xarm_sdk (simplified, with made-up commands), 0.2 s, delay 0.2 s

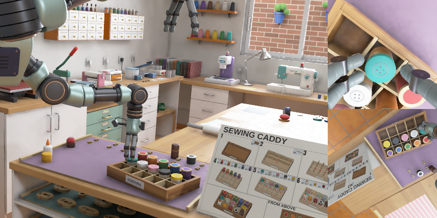R 625 3 1413, 0 0 -100, 0 100 0, 126, tips 0 -75 146, 12 74 147, -12 74 147. L 601 240 926, -1 1 -100, 61 79 0, 43, tips 0 31 145, 12 -30 147, -12 -30 147. Base. Camera -94 -1088 1436, 52 83 -21, 86 -51 7
right.set_servo_cartesian([625.2, 3.3, 1413.1, -179.9, -0.2, 180.0])
right.set_gripper_position(850)
right.move_thumb(0.0, -74.9, 145.6)
right.move_index(11.5, 73.7, 146.7)
right.move_middle(-11.5, 73.7, 146.7)
left.set_servo_cartesian([600.9, 240.4, 926.1, -180.0, -0.7, 142.6])
left.set_gripper_position(292)
left.move_thumb(0.0, 30.6, 145.5)
left.move_index(11.5, -29.7, 146.6)
left.move_middle(-11.5, -29.9, 146.6)
base.move(0.0, 0.0, 0.0)

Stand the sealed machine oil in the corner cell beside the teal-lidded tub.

right.set_servo_cartesian([625.2, 3.6, 1412.9, -179.9, -0.2, 180.0])
right.move_index(11.5, 73.6, 146.8)
right.move_middle(-11.5, 73.6, 146.8)
left.set_servo_cartesian([559.7, 292.5, 930.3, -179.9, -0.7, 145.6])
left.set_gripper_position(333)
left.move_thumb(0.0, 33.6, 145.5)
left.move_index(11.5, -32.7, 146.6)
left.move_middle(-11.5, -32.9, 146.6)
base.move(0.1, 0.0, 0.0)
